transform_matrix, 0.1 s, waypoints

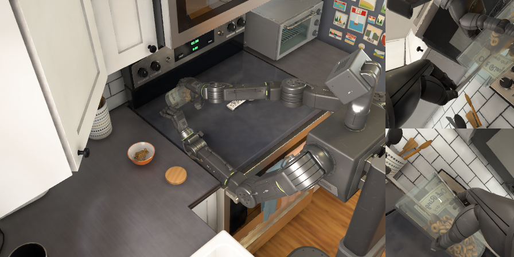R 756 112 188, 57 0 -82, 82 7 57, 76, tips 13 -6 104, 17 84 105, 3 82 107, -11 83 103, -23 89 85. L 725 238 185, 99 15 -1, -4 14 -99, 0, tips 13 -33 104, 18 -43 106, 4 -43 104, -11 -41 102, -23 -40 92. Camera -360 982 1293, 57 -46 -68, -66 -75 -4
right matrix: -0.056 0.819 0.571 0.756 0.997 0.071 -0.005 0.112 -0.044 0.569 -0.821 0.188; gripper: 0.076; thumb: 0.013 -0.006 0.104; index: 0.017 0.084 0.105; middle: 0.003 0.082 0.107; ring: -0.011 0.083 0.103; little: -0.023 0.089 0.085
left matrix: 0.149 -0.037 0.988 0.725 -0.978 0.143 0.153 0.238 -0.147 -0.989 -0.015 0.185; gripper: 0.000; thumb: 0.013 -0.033 0.104; index: 0.018 -0.043 0.106; middle: 0.004 -0.043 0.104; ring: -0.011 -0.041 0.102; little: -0.023 -0.040 0.092

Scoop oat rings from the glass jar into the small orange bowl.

right matrix: -0.055 0.819 0.571 0.757 0.997 0.071 -0.005 0.112 -0.045 0.570 -0.821 0.189; gripper: 0.061; thumb: 0.015 0.044 0.100; index: 0.017 0.058 0.107; middle: 0.003 0.058 0.103; ring: -0.011 0.080 0.104
left matrix: 0.151 -0.036 0.988 0.723 -0.979 0.132 0.155 0.275 -0.136 -0.991 -0.015 0.186; thumb: 0.015 -0.057 0.093; index: 0.015 -0.023 0.096; middle: 0.004 -0.041 0.103; ring: -0.009 -0.035 0.099
